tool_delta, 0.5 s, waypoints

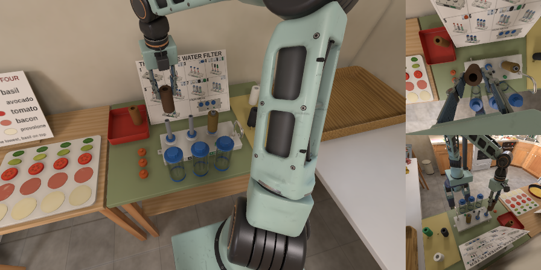R -132 427 539, -4 99 12, 93 0 36, 44. Base. Head -15 52. Camera 715, 0 78 62, 100 0 0

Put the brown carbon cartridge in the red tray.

R567343587504501474489 B500500500 E500499
